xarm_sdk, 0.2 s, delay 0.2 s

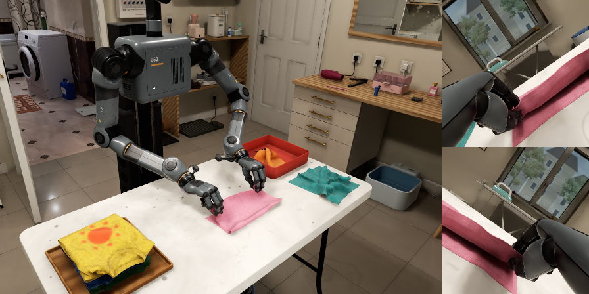R 559 -154 34, 53 8 -84, 84 -1 54, 0, tips 17 43 122, 24 56 124, 6 50 122, -14 43 57. L 566 65 31, 51 -15 -85, -84 11 -53, 0, tips 17 -43 121, 24 -57 124, 6 -52 122, -14 -43 56. Base. Camera 1191 -862 735, -60 68 -43, 74 67 4
right.set_servo_cartesian([559.0, -153.9, 33.7, 147.5, -4.3, 91.9])
right.set_gripper_position(0)
right.move_thumb(17.3, 43.1, 121.7)
right.move_index(24.3, 55.7, 124.1)
right.move_middle(5.6, 50.2, 121.9)
right.move_ring(-13.6, 42.8, 56.5)
left.set_servo_cartesian([566.2, 65.4, 30.7, -148.1, -3.9, -100.2])
left.set_gripper_position(0)
left.move_thumb(17.2, -43.0, 121.5)
left.move_index(24.4, -56.8, 123.8)
left.move_middle(5.6, -52.3, 122.5)
left.move_ring(-13.5, -42.5, 56.4)
base.move(0.0, 0.0, 0.0)

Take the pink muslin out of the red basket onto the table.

right.set_servo_cartesian([559.9, -154.4, 32.6, 147.5, -4.4, 92.0])
right.move_thumb(19.2, 55.4, 116.7)
right.move_index(23.3, 47.6, 120.9)
right.move_middle(5.6, 47.3, 120.5)
right.move_ring(-13.5, 42.8, 56.4)
left.set_servo_cartesian([567.6, 65.9, 29.1, -148.1, -3.9, -100.0])
left.move_thumb(18.5, -54.0, 117.5)
left.move_index(23.4, -49.1, 120.9)
left.move_middle(5.6, -48.7, 120.3)
left.move_ring(-13.4, -42.3, 56.6)
